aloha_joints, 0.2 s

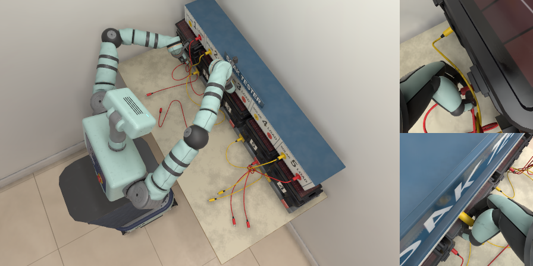R joints 143 22 -109 46 -86 97 -68, 666 55 229, 29 58 -76, 12 -81 -57, 0, tips 13 35 91, 16 42 92, 5 38 53. L joints 120 86 -109 95 -105 76 -61, 613 367 51, 38 -50 -78, 11 -81 57, 2, tips 14 -28 91, 15 -47 92, 5 -38 52. Torso joints 110. Base. Camera 207 -456 1265, 20 32 -93, 87 -49 2
[2.090, 1.503, -1.908, 1.663, -1.840, 1.325, -1.061, 0.02, 0.014, -0.028, 0.091, 0.015, -0.047, 0.092, 0.005, -0.038, 0.052, 2.491, 0.388, -1.911, 0.795, -1.499, 1.694, -1.195, 0.00, 0.013, 0.035, 0.091, 0.016, 0.042, 0.092, 0.005, 0.038, 0.053, 0.110, 0.000, 0.000, 0.000]

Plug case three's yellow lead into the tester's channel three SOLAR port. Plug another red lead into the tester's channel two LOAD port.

[2.087, 1.497, -1.908, 1.655, -1.836, 1.325, -1.064, 0.00, 0.016, -0.042, 0.084, 0.018, -0.034, 0.084, 0.005, -0.038, 0.052, 2.478, 0.373, -1.915, 0.750, -1.498, 1.707, -1.230, 0.00, 0.017, 0.050, 0.081, 0.019, 0.030, 0.082, 0.005, 0.038, 0.055, 0.110, 0.000, 0.000, 0.000]
